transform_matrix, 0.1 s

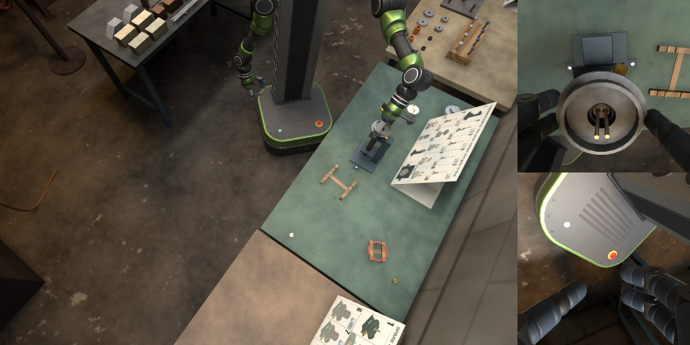R 100 -253 645, -4 54 -84, -72 57 40, 29, tips 0 -24 145, 12 23 147, -12 23 146. L 645 136 985, 1 -1 -100, 58 -82 2, 71, tips 0 43 145, 12 -45 147, -12 -44 147. Base. Camera 1198 -442 2042, -40 6 -92, 18 98 -2
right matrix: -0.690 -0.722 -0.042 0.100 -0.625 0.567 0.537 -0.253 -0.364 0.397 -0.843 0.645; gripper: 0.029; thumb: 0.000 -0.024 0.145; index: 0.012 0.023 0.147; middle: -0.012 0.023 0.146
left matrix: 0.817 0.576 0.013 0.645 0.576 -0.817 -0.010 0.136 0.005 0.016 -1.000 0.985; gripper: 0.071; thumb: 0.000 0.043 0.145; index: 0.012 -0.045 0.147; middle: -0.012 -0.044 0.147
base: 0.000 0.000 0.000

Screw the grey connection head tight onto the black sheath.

right matrix: -0.690 -0.722 -0.042 0.100 -0.626 0.567 0.536 -0.253 -0.363 0.396 -0.843 0.645; index: 0.012 0.023 0.146
left matrix: 0.999 -0.039 0.008 0.644 -0.038 -0.999 -0.037 0.133 0.009 0.036 -0.999 0.987; gripper: 0.056; thumb: 0.000 0.033 0.145; index: 0.012 -0.034 0.146; middle: -0.012 -0.035 0.146
